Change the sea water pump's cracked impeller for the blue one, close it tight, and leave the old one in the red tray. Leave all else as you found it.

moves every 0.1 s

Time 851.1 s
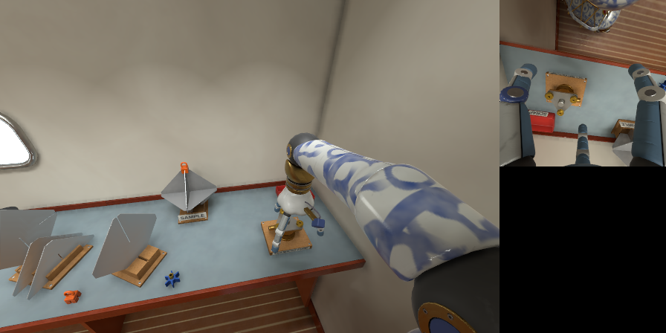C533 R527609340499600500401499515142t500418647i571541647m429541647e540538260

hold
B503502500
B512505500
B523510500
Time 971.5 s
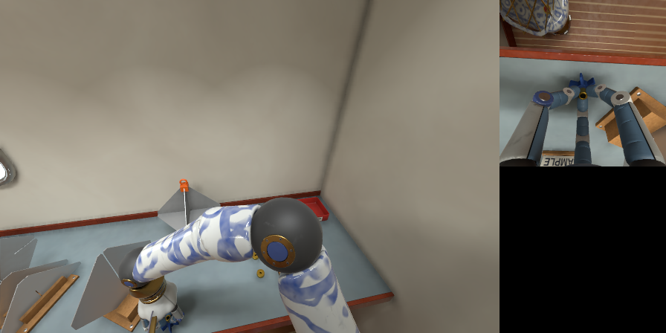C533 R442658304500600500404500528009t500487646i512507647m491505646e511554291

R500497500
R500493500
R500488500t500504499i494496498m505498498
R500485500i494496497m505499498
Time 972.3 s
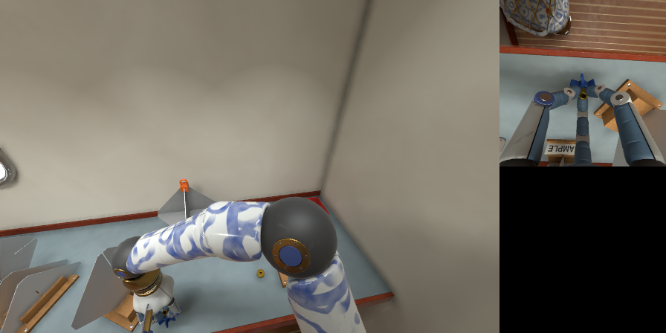C533 R442649303500600500404500528009t500487647i512507647m491505647e514551289

hold
R500486500500496500500
R502472501500492500500
R509462505500490500500
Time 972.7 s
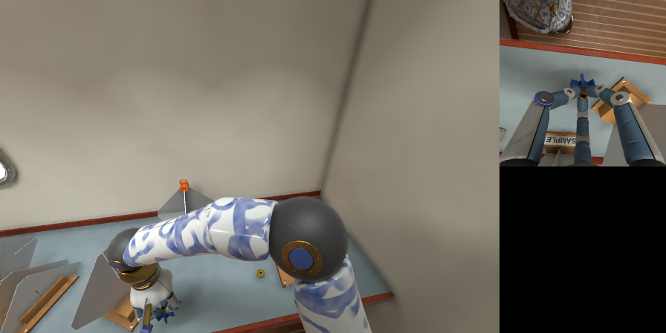C533 R443641304500600500402500520009t500487647i512507647m491505647e516550287

R518460509500488499500t500505497i493496496
R531469514500486499500m507498497
R542482518500486500500t500506497i492495495m508498496
R547492521500487500500i492495496m507498497
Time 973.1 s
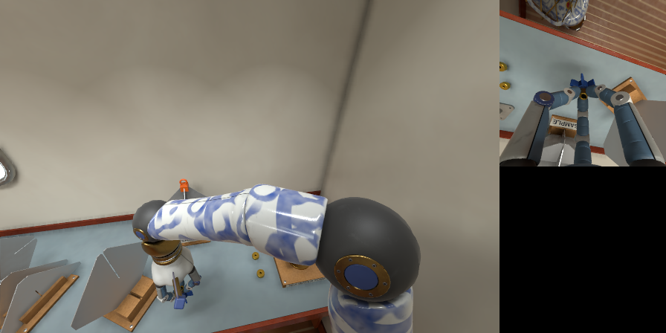C533 R455630309499600500400499502009t500488646i512507647m491505647e527543280

R548497521500486499500
R549500521500486499500m507498497
R549500521500486499500
R548499521500486499500
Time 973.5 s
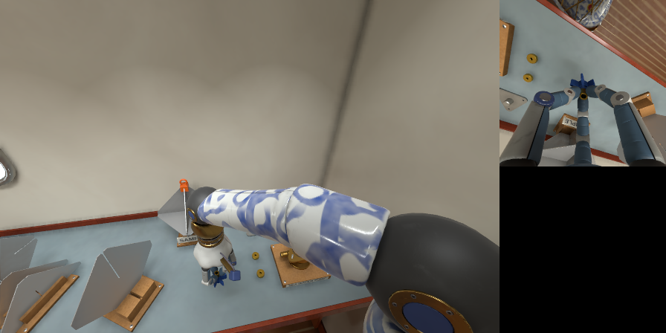C533 R479629320499600500402499478008t500488646i512507647m491505647e536539270

R548499521500486499500
R548500521500486499500
R548500521500486499500
R548500521500486499500
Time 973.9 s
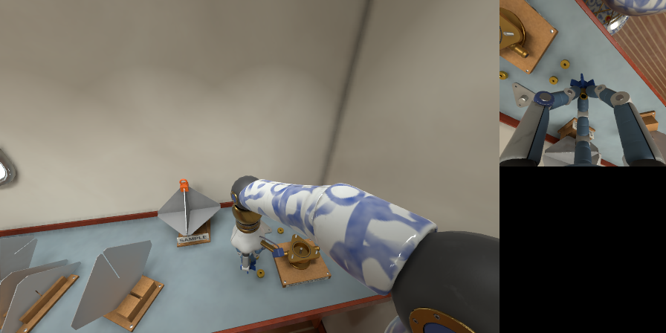C533 R500629330499600500409499458008t500488646i512507647m491505647e538538264

R548499521500486499500
R548499521500486499500
R548500521500486499500
R546500520500486499500
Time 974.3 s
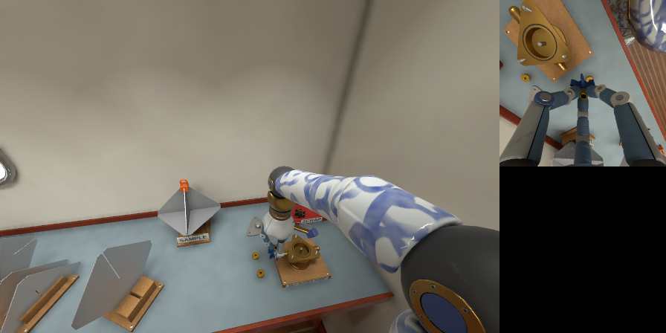C533 R521629339499600500420499440008t500488646i512507647m491505647e542538266

R544500519500487499500
R540500518501488499500
R537502516501489499500
R530505513500491499500
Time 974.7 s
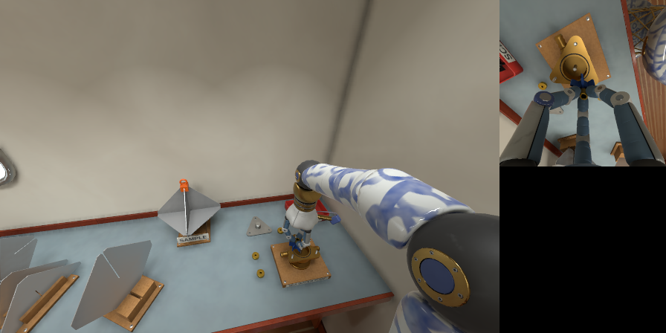C533 R538630347499600500432500427008t500488646i512507647m491505647e547540270

R524509510500492499500e515505511
R513512506
R504513502500498500500
R499508500i491496496m507499497
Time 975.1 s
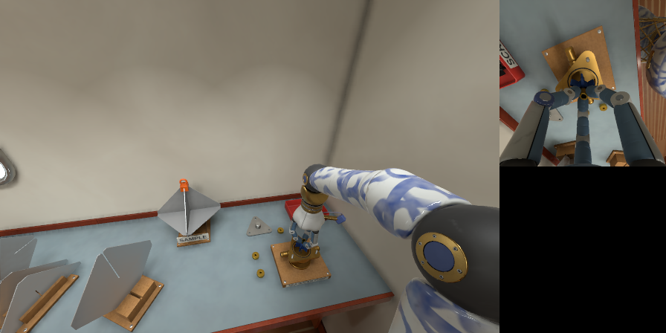C533 R543635349500600499436499423008t500488646i512507647m491506647e552541275

hold
hold
hold
R500500500
R500501501
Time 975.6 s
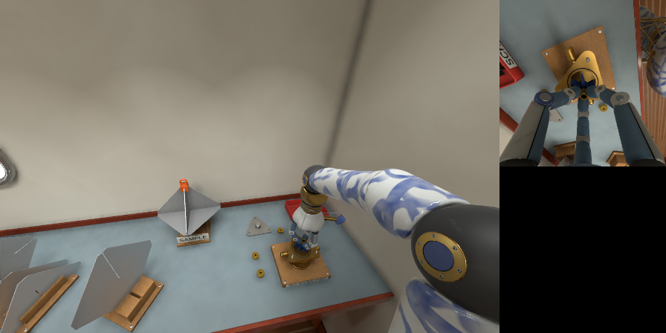C533 R543635349500600500436500423008t500488646i511508647m491506647e552541275

R500503501
R500504500
R500504500
R500504500
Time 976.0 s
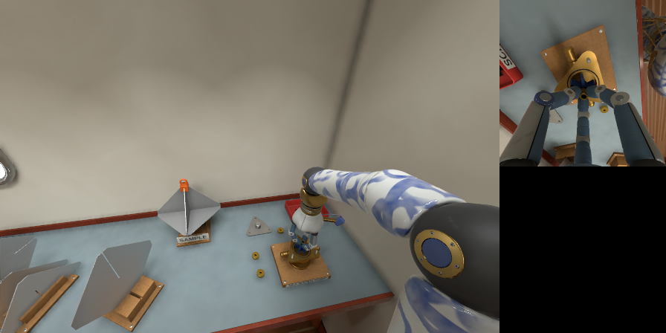C533 R543637349500600500436500423008t500488646i511508647m491506647e553542276

R500506500501505500500
R500508499501511500500
R501511500500515500500
R501512501500517500500t499504498i491495495
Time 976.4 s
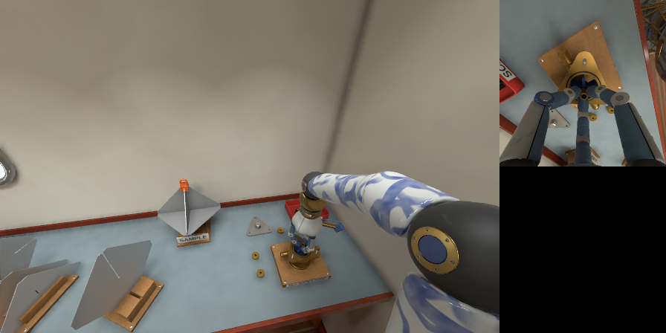C533 R543641349500600500424500435009t500488646i511508647m491506647e553542277

R500510499500517500500
R500508499500514500500
R500504500500508500500
hold
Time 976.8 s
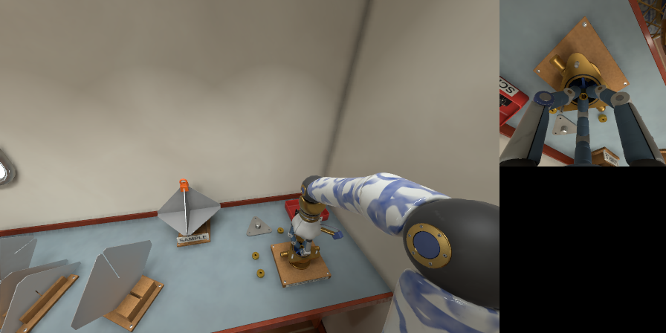C533 R543643349500600500414500449009t500488646i511508647m491506647e553542278

hold
R500500500500499500500t499503499i493496497m506499498
R500500500500498500500t500501499i498499499m502500499
Rt500499500i501500500m499500500
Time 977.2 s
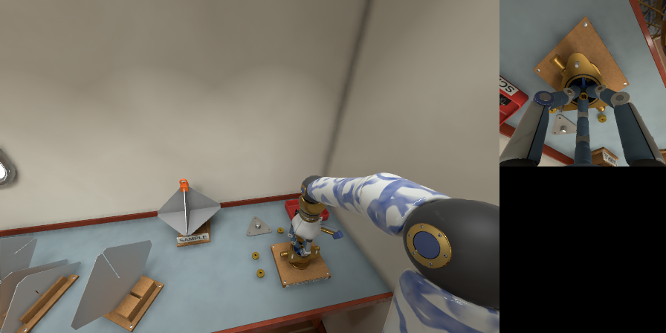C533 R543643349500600500415500448010t500487647i512508647m491506647e553542278

Rt500499500i501501500m499501500
Rt500498500i502501500m498501500
Rt500498500i502501500m498502500
R500495500500501500500t500495500i505503500m493504500
R500490500500502500500t500489500i511506500m487508500
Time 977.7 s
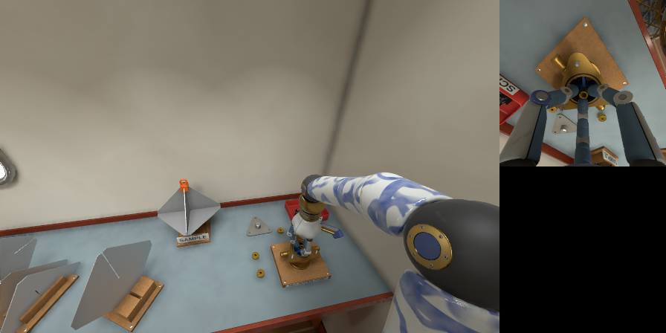C533 R543642349500600500414500448020t500482647i516510647m486508647e553542278

R501486500i509504500m489506500
R499485501500500500500i505502500m494503500
R493487507500498499500
R486490515
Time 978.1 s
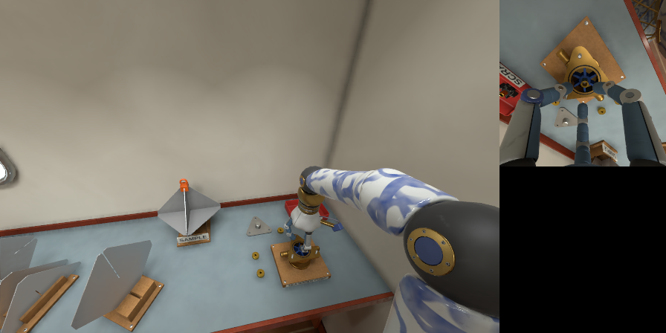C533 R541636351501600500415501448036t500474647i522514647m477513647e551542277

R480494522499498500500
R476497526500497501500
R473500530500497500500
R470500533501497500500
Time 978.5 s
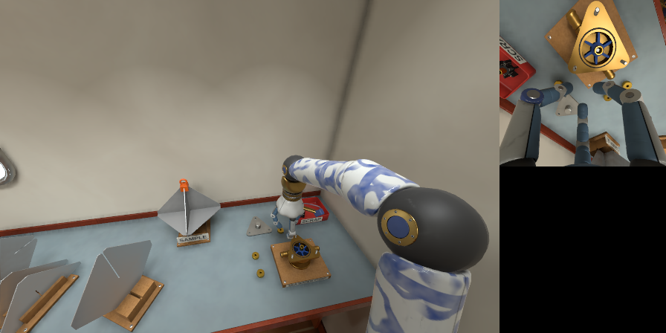C533 R531635362500600499417500445036t500474647i522514647m477513647e552546288

R467500536501496500500
R466501536501496500500
R466504536501497500500
R467508535501497500500
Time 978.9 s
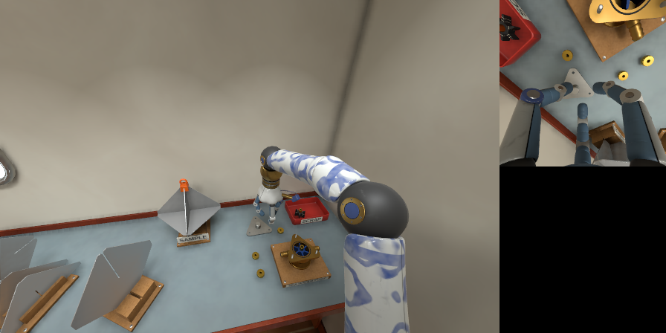C533 R515636379501600500420500440036t500474647i522514647m477513647e548557304

R472520530501496501500
R479532523501496501500
R489534513501497500500
R496529505501498500500
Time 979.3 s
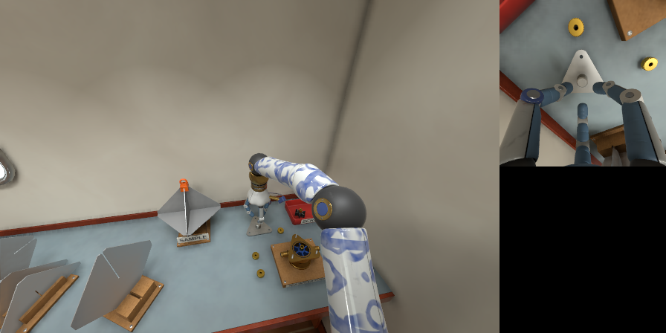C533 R507648387500600500423500436036t500474647i522514647m477513647e542568316

R499522501501498501500
R500517500
R500509499500499500500
hold
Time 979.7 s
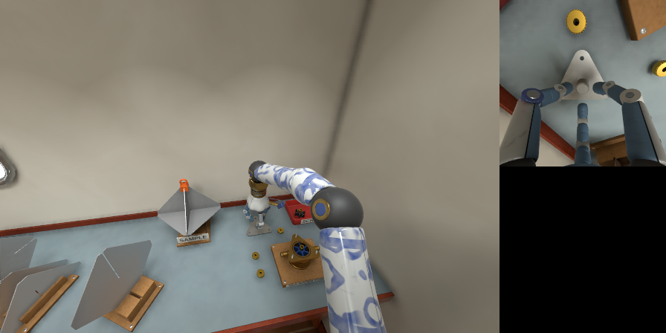C533 R507655387500600500424500435036t500474647i522514647m477513647e542570318

hold
hold
R501506500t500505500i495497500m505497500
R502512501
R501513501t500505500i495497500m505497500
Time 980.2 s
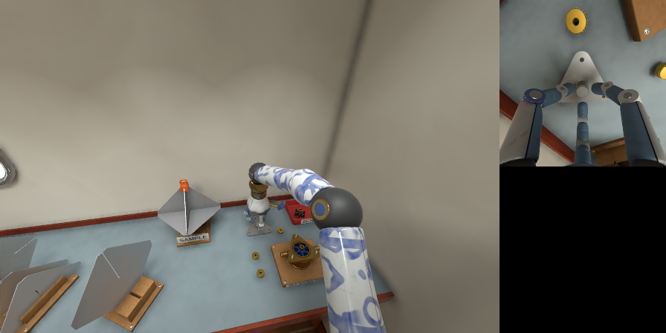C533 R507657388500600500424500435029t500478647i519512647m481511647e542571318

R500510500t500505500i495497500m505497500
R500506499t500505500i495497500m505497500
R501503500t500505500i495497500m505497500
R500502500t500502499i497498498m504498498
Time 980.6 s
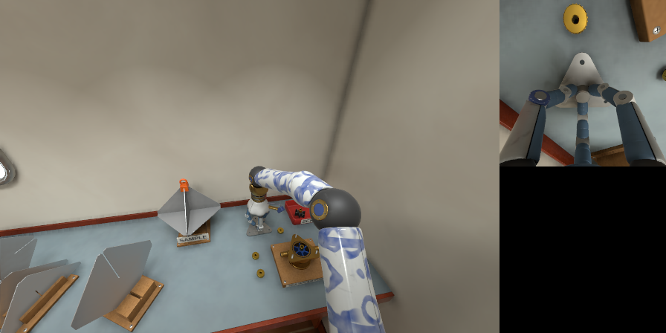C533 R507660388500600500424500435021t500482647i515510648m484509648e542572319

Rt500506497i492495495m509495495
R500501500t500509495i488492492m513493492
Rt500510495i487492493
Ri488492494
hold
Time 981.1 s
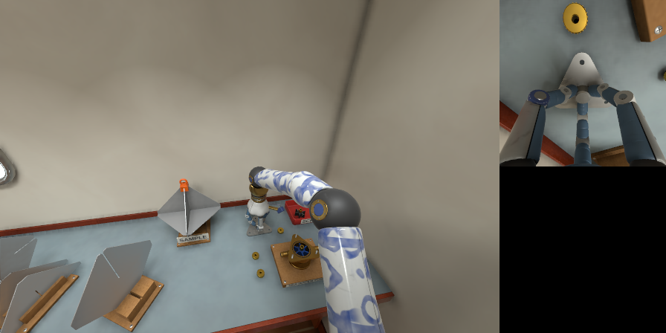C533 R507661388500600500424500435019t500482646i515509646m485508646e542572319

R500496500
R500492500
R500487500
R500484500
